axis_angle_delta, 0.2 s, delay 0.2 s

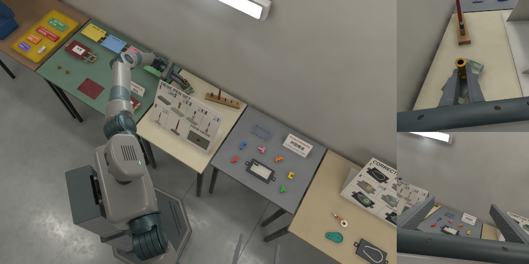R 457 -367 496, 58 81 -7, 81 -57 12, 128. L 492 685 44, 63 -51 -58, -63 -77 0, 16. Base. Camera 175 -392 1738, 16 39 -91, 95 -32 2

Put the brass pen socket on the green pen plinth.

right position: 0.0 0.0 0.0; rotation: 0.47 -0.88 -0.05 0.1
left position: 0.0 0.0 -0.3; rotation: 0.78 0.59 0.19 0.1; gripper: 0.0
base: 0.0 0.0 0.0
